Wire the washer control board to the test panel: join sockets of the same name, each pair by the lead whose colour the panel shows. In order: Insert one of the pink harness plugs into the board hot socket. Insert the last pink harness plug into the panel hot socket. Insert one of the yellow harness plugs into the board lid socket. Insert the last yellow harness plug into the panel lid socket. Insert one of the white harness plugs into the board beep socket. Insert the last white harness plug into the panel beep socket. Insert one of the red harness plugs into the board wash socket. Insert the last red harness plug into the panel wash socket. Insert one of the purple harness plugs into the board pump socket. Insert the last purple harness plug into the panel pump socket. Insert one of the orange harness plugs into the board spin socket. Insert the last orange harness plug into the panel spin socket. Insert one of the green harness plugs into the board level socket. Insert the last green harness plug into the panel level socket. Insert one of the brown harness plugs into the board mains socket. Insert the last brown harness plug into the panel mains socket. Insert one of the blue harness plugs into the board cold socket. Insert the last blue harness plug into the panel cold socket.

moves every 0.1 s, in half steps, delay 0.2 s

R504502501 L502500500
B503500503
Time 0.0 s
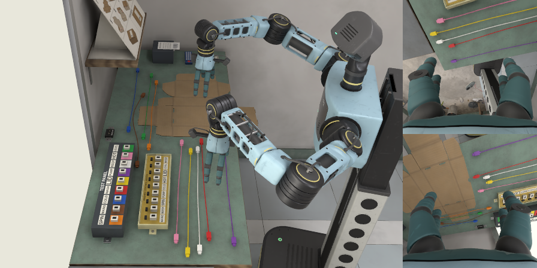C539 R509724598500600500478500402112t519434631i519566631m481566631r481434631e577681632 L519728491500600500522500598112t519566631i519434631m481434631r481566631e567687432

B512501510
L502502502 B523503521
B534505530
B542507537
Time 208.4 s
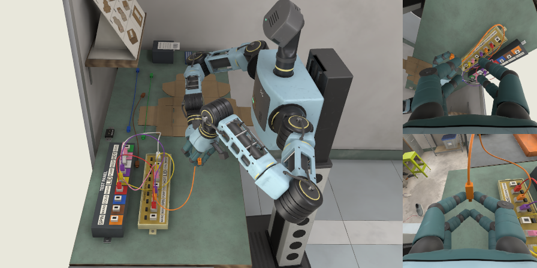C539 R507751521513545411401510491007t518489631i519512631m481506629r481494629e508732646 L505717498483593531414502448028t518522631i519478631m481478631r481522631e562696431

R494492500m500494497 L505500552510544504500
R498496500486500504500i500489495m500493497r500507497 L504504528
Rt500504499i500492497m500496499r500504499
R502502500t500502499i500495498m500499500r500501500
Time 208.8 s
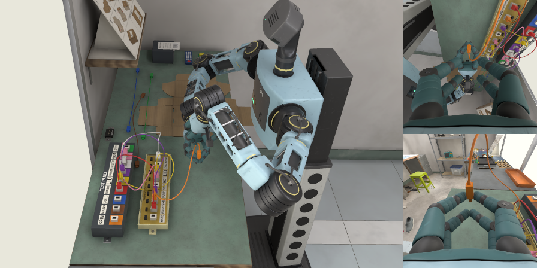C539 R505748521513522403401501487007t518489630i519512631m481506629r481494629e513737649 L507714511494591541401500485028t518522631i519478631m481478631r481522631e554696433

hold
Rm500499499
Ri500496498r500501499
hold
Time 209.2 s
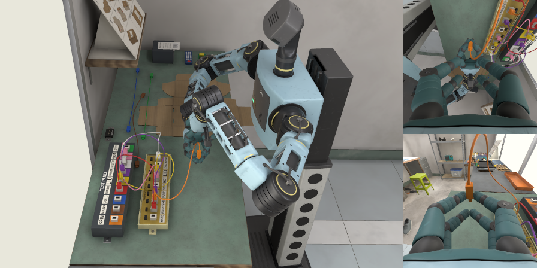C539 R505748521513521403401500487008t518488630i519512631m481507630r481493630e513738649 L507715511495591542401500487028t518522631i519478631m481478631r481522631e553696434

Rt500504499i500494498m500497499r500503499
Rt500505498i500492497m500496498r500504498 L502510504500500502500t500497499i500504499m500504499r500496499
Ri500491497m500495498r500505498 L502528510504500506500t500491497i500512496m500512496r500487496
Rr500504498 L500552520506500508500t500496499i500506499m500506499r500494499
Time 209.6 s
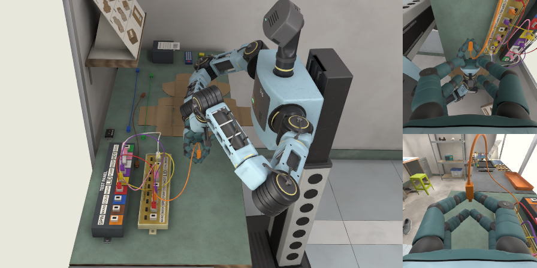C539 R505748521513521403401500487008t518488630i519513631m481507629r481493629e513738649 L507715511495591542401500487028t518522631i519478631m481478631r481522631e553696433

Ri500492497 L500578530510498510500t500492498i500512496m500513496r500487496
L497592538510498510500t500504502i500495502m500495502r500505502
L497592542
L497576538504500504500t500506502
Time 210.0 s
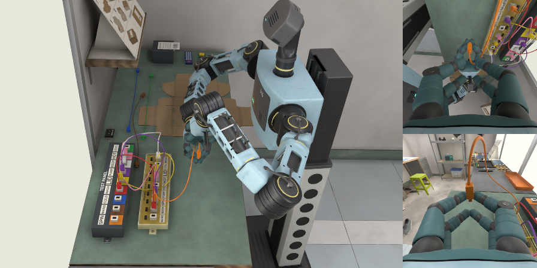C539 R505748521513521403401500487008t518489630i519512631m481506629r481493629e513738649 L506723515491589545401497486010t518514629i519488628m481488628r481511629e556699432

L498556530t500504501
L498536520t500495500i500504500m500504500r500496500
L500520512i500504500
Lt500494499i500504500r500495500
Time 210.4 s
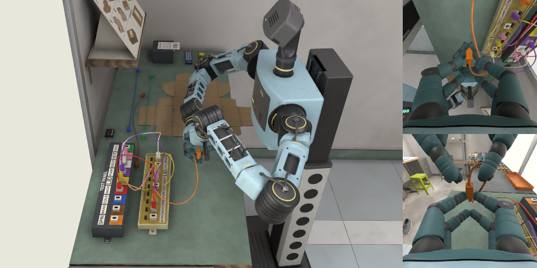C539 R505748521513521403401500487008t518489630i519512631m481506629r481493629e513738649 L505734520489587547401495486024t518521632i519481631m481481631r481519631e554703433

L502506504t500494499i500504500m500504500r500495500
Lt500494499i500504500m500504500r500496500
Rt500506498i500490496m500494497r500506497 Lt500495500i500505500m500504500
Rt500505498i500492497m500496498r500504498 Lt500496499i500505499m500504499r500496499
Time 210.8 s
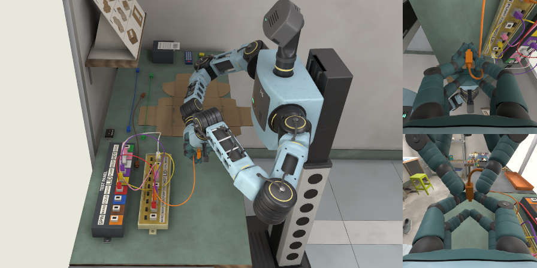C539 R505748521513521403401500487007t518489630i519512630m481506629r481493629e513738649 L505736521489587547401495486014t518515631i519485631m481486631r481513631e554703433

R502498502t500499500i500498499m500503500r500497500 Lt500487495i500519492m500517493r500483492
R500496512t500493501i500506501m500512502r500489502 Lt500493497i500510496m500507497r500493497
R500494528t500491501i500508501m500514502r500486502 Lt500487494i500519491m500515492r500485492
R495492552504498506500t501491501i500509501r500489502 Lt500486494i500521490m500516492r500484492
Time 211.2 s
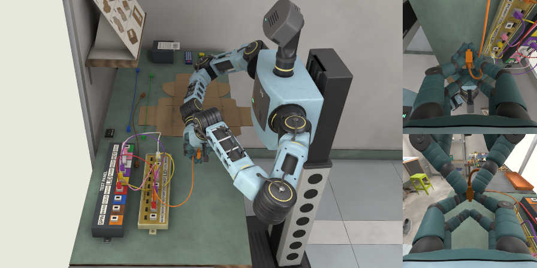C539 R505748521513521403401500487009t518488630i519513630m481507629r481492629e514738649 L505736521489587547401495486007t518511631i519488631m481494629r481506629e554703433

R489490580510496514500i500506500 Lm500516491r500484491
R483488600520492528500i500504500m500504500r500496500 L494500500500496500500t500479488i500532480m500527482r500473482e496490500
R478490610529486542500t500499500 L478502494498488498500t500470480i500543465m500537468r500463468
R476492610539480555500r500498500 L448504485494472494500t500470479i500544463m500538466r500462466
